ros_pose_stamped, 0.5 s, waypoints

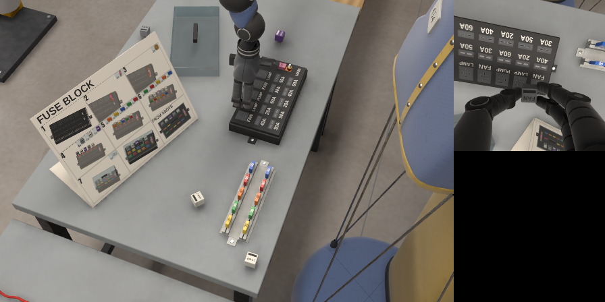R 509 -271 110, 1 1 -100, 15 99 1, 23, tips 0 -24 177, 15 22 178, -15 22 178. Base. Camera 461 738 1251, 6 -58 -81, -99 -10 0
pose: {position: {x: 0.5090, y: -0.2706, z: 0.1098}, orientation: {x: 0.073, y: 0.997, z: 0.004, w: 0.005}}
gripper: {position: 0.0234}
thumb: {thumb_x: 0.0000, thumb_y: -0.0239, thumb_z: 0.1767}
index: {index_x: 0.0152, index_y: 0.0222, index_z: 0.1784}
middle: {middle_x: -0.0152, middle_y: 0.0219, middle_z: 0.1781}
base: {forward: 0.0000, left: 0.0000, turn_left: 0.000}

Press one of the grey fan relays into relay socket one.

pose: {position: {x: 0.5132, y: -0.2497, z: 0.0856}, orientation: {x: 0.128, y: 0.992, z: 0.006, w: 0.006}}
gripper: {position: 0.0079}
thumb: {thumb_x: 0.0000, thumb_y: -0.0168, thumb_z: 0.1744}
index: {index_x: 0.0152, index_y: 0.0162, index_z: 0.1768}
middle: {middle_x: -0.0152, middle_y: 0.0153, middle_z: 0.1760}
